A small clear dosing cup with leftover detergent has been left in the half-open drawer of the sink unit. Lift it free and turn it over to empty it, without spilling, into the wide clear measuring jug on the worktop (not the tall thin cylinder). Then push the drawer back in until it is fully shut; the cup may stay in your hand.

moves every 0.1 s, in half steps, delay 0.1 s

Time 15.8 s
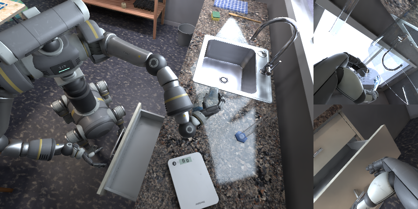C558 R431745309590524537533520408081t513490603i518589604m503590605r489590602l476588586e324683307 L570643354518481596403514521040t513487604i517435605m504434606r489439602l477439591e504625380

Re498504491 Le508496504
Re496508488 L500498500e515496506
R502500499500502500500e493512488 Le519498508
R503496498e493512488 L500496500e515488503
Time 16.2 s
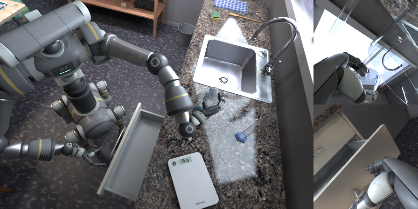C558 R431745309590524536532520407081t513490603i518589604m503590605r489590602l476588586e324685305 L570643353519481596403514521040t513487604i517435605m504434606r489439602l477439591e506624381

Re492512486 Le510478497
Re492512486 Le505474491
Re493512488 Le504478489
R500500500e494510489 L500500500e504484492
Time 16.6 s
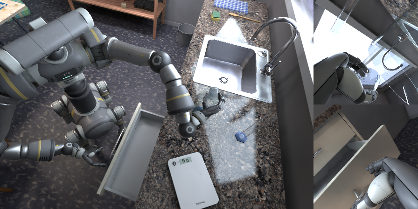C558 R431745309590524536532520407081t513490603i518589604m503590605r489590602l476588586e322688303 L570642354518481596403514521040t513487604i517435605m504434606r489439602l477439591e508619380

Re495510491 Le502490493
L500502500
hold
hold
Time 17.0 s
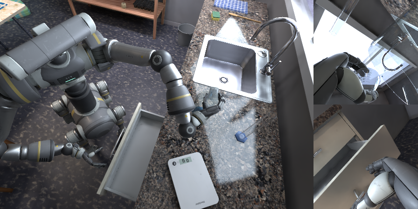C558 R431745309590524536532519407081t513490603i518589604m503590605r489590602l476588586e321689302 L570643354518481596403514521040t513487604i517435605m504434606r489439602l477439591e508618379

hold
hold
R500502500
hold
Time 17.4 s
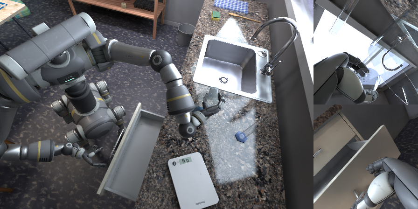C558 R431745310590524536532520407081t513490603i518589604m503590605r489590602l476588586e322689302 L570643354518481596403514521040t513487604i517435605m504434606r489439602l477439591e508618379

hold
hold
hold
hold
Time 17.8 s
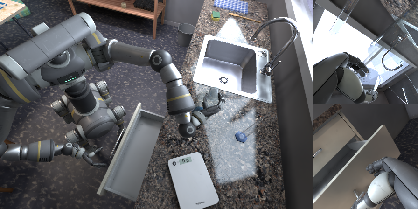C558 R431745310590524536532520407081t513490603i518589604m503590605r489590602l476588586e322689302 L570643354518481596403514521040t513487604i517435605m504434606r489439602l477439591e508618379

hold
hold
hold
hold
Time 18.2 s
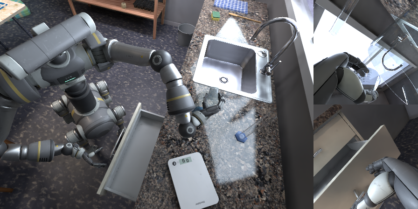C558 R431745310590524536532520407081t513490603i518589604m503590605r489590602l476588586e322689302 L570643354518481596403514521040t513487604i517435605m504434606r489439602l477439591e508618379

hold
hold
R512500496 L501500502494500499500
R527500492 L500498503487502500500
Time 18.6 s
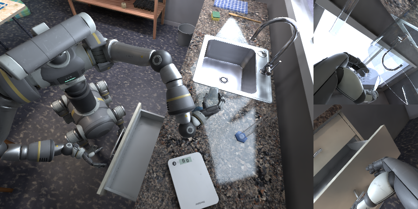C558 R432745309590524536532520407081t513490603i518589604m503590605r489590602l476588586e322689302 L570643354518482597403515521040t513487604i517435605m504434606r489439602l477439591e508618379

R537500489 L500498507477506500500
R539500488 L499496508470508500500
R546500485 L499494511466508501500e517490545
R561500481 L500494510464510502500
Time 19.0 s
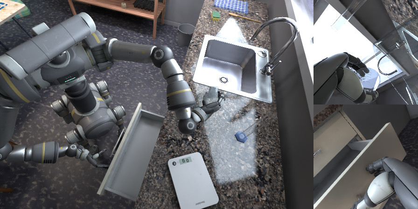C558 R440745307590524536532520407081t513490603i517588605m503590605r489590602l476588586e328692300 L570642356523502597404519523040t513487604i517435605m504434606r489439602l477439591e511615386

R582500475 L503496510462510504500
R595498470i500502499 L501490512461508502500
R602498469 L500492513461508502500
R604500468i501503499 L503496510462508504500
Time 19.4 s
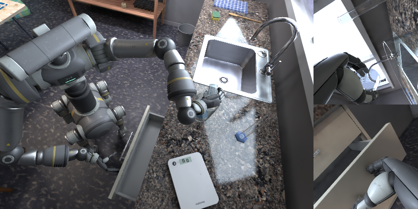C558 R458746300590524536532520407081t513490603i516588604m503590605r489590602l476588586e343696298 L570642358530530591406523523040t513487604i517435605m504434606r489439602l477439591e513613397

R604502468i502503499 L503496510462508506500
R601502467e604490491 L501494512462508506500
R600500469 L500494513462506506500
R598500467 L501496512462506506500
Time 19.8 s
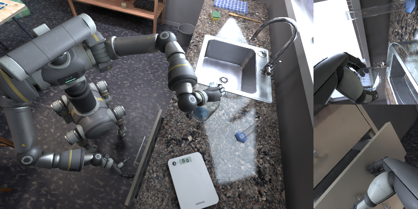C558 R480746294590524536532519407081t513490603i517589604m503590605r489590602l476588586e365695298 L570641360532555577406525522040t513487604i517435605m504434606r489439602l477439591e515613408

R589500472 L503496513462506506500
R577500476 L503494513463504508500
R557502482i501500500 L501494512463504508500e499500544
R537502486i500499500 L502496509466502506500e497504542
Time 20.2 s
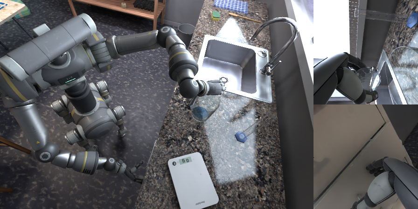C558 R496746288590523536532520407081t513490603i518590604m503590605r489590602l476588586e381696303 L571641362531575558405525518040t513487604i517435605m504434606r489439602l477439591e515614418

R518502494 L502496509474500505500
L502498506482500503500t501488499m499504499
R504502502i500501500
Ri500501500 L502500499498500501500
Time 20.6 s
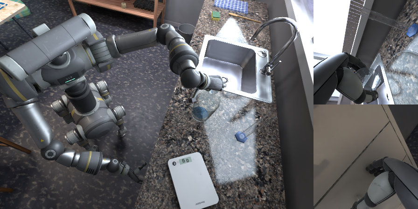C558 R498746287590524535531519407081t513490603i518587604m503590605r489590602l476588586e384696304 L571641362530584546404526515040t513487605i517435605m503434605r489439602l477439591e515616423

hold
Ri500503499
L501500502
Ri501504498
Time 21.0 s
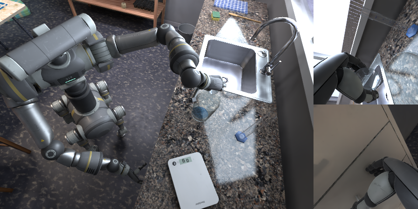C558 R498746287591524535531519407081t513490603i517587605m503590605r489590602l476588586e384696304 L571640362529584546404525515040t513487605i517435605m503434605r489439602l477439591e515616423

hold
Ri501502499 Lt499488498m501503499r500502500
Ri501501500
R498498504i501499501 L501502502496502501500
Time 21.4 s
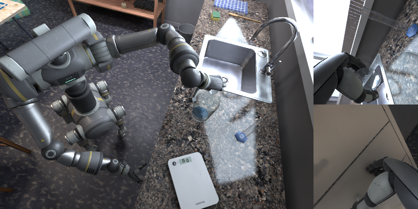C558 R498746287590524535531520407081t513490603i517587604m503590605r489590602l476588586e384696304 L571640363529584546404525515040t513487605i517435605m503434605r489439602l477439591e515616423

R494498505i501498501 L504502505490504503500
R489498506i500496501 L503498508481502505500
R486498505i500501500 L502494509472500506500
R484500505i500504500 L503492510468500507500
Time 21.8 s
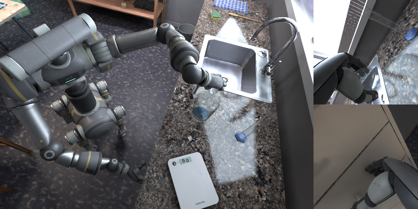C558 R497746288590524536532520407081t513490603i518585605m503590605r489590602l476588586e382696303 L571640363527590535404524513040t513487605i517435605m503434605r489439602l477439591e515618427

R484502505 L504492512465500507500
R482502506 L504492512465500507500
R478500507 L504492512465500510500
R476500506 L503494510465500510500
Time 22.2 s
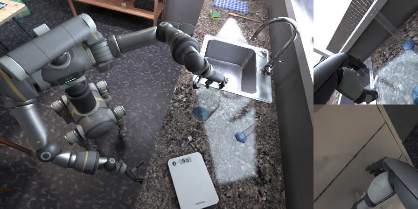C558 R492746289590524536532520407081t513490603i518587605m503590605r489590602l476588586e377696301 L572639365521597510402520507040t513487605i517435605m503434605r489439602l477439591e514621435

R478500507 L503494510466500508500
R478500507 L500494510465500507500
R478498507 L499492508463500508500
R478498507 L496492508465502510500
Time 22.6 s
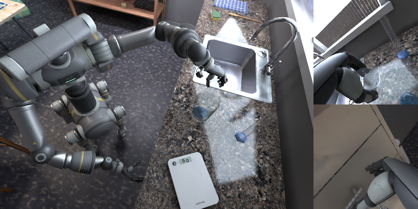C558 R488746291590524536532520407081t513490603i518587605m503590605r489590602l476588586e372696300 L572638366515598485401516503040t513487605i517435605m503434605r489439602l477439591e512625443

R478500507 L495490506466502508500
R478502507 L488490504465502507500
R478500507 L481490502463504508500
R480500507 L473490498465506510500
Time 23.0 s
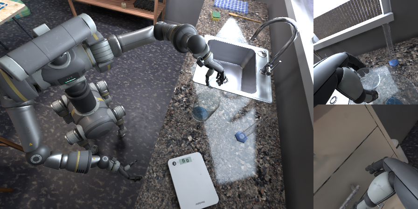C558 R483746292590524536532519407081t513490603i518587605m503590605r489590602l476588586e368695298 L569635366508591460400510501040t513487605i517435605m503434605r489439602l477439591e510630450

R485500507 L462490494467508510500
R485500504 L450494488469510509500
R487500503 L442496484473512508500
R488500504 L448500485480512507500
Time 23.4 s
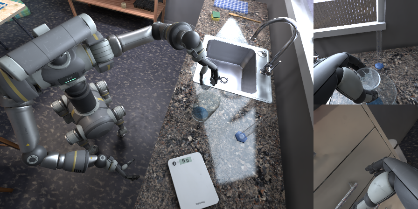C558 R480746293590524536532520407081t513490603i518587605m503590605r489590602l476588586e365695298 L559633364499580440400504507040t512487605i517435605m503434605r489439602l477439591e506634457

R490500503 L460502488486508505500
R493500500 L478502494492504503500
hold
hold
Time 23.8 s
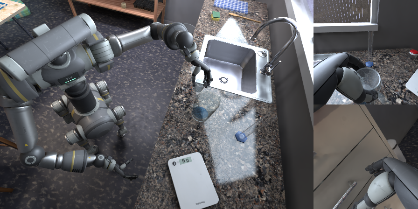C558 R478746294590524536532520407081t513490603i518587605m503590605r489590602l476588586e363695297 L553633362495576435401502511040t512487605i517435605m503434605r489439602l477439591e505636459

R501500502
hold
L500500500
hold
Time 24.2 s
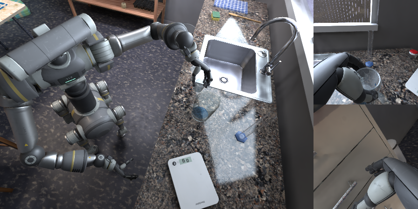C558 R478746294590524536532520407081t513490603i518587605m503590605r489590602l476588586e363695297 L554633362494576435401502511040t512487605i517435605m503434605r489439602l477439591e505636459

hold
hold
hold
hold
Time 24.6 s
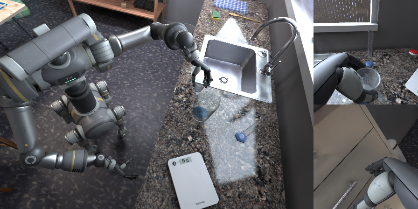C558 R478746294590524536532520407081t513490603i518587605m503590605r489590602l476588586e363695297 L554633362495576435401502511040t512487605i517435605m503434605r489439602l477439591e505636459

hold
hold
hold
hold
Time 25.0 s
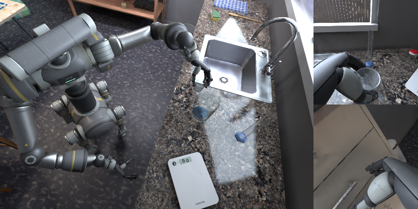C558 R478746294590524536532520407081t513490603i518587605m503590605r489590602l476588586e363695297 L554633362495576435401502511040t512487605i517435605m503434605r489439602l477439591e505636459

hold
hold
hold
hold
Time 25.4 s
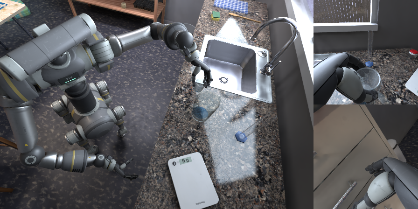C558 R478746294590524536532520407081t513490603i518587605m503590605r489590602l476588586e363695297 L554633362495576435401502511040t512487605i517435605m503434605r489439602l477439591e505636459

hold
hold
hold
hold
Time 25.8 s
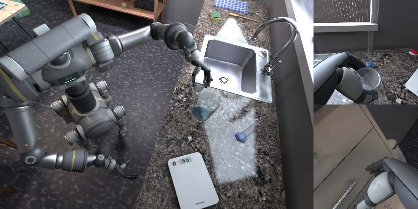C558 R478746294590524536532520407081t513490603i518587605m503590605r489590602l476588586e363695297 L554633362495576435401502511040t512487605i517435605m503434605r489439602l477439591e505636459

Lm500503500r501503499
hold
hold
hold
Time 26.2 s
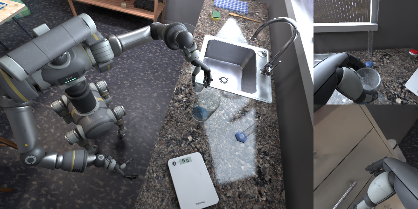C558 R478746294590524536532520407081t513490603i518587605m503590605r489590602l476588586e363695297 L554633362495576435401502511040t513487605i517435605m503434605r490439602l477439591e505636459

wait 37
Lt501488498r500502500
hold
hold
hold
hold
hold
hold
hold
hold
hold
hold
hold
hold
hold
hold
hold
hold
hold
hold
Lt499488498m500504499
hold
hold
hold
hold
hold
hold
hold
hold
hold
hold
hold
hold
hold
hold
hold
hold
hold
hold
hold
hold
hold
hold
hold
hold
hold
hold
Lt501488499m501503499r500503499
hold
hold
hold
hold
hold
hold
hold
hold
hold
hold
hold
hold
hold
hold
Lt499488498r501502500
hold
hold
hold
hold
hold
hold
hold
hold
hold
hold
hold
hold
hold
hold
hold
hold
hold
hold
hold
Lt501488498r500503499
done
